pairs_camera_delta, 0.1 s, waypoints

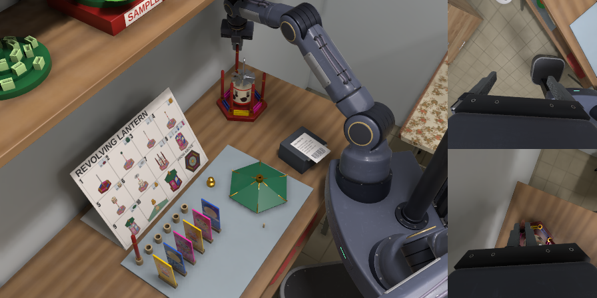R 50 -377 1725, 3 42 91, 99 11 -9, 10. L 188 410 816, -1 65 76, -15 -75 64, 110. Base. Camera 1257, 1 -65 -76

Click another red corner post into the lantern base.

R: position x=+0 y=+6 z=+10 rotation rx=+0.2 ry=-0.1 rz=+0.1 grip=-10 | L: position x=+0 y=+1 z=+0 rotation rx=+0.0 ry=-0.1 rz=+0.0 | base forward=+0 left=+0 turn_left=+0.0
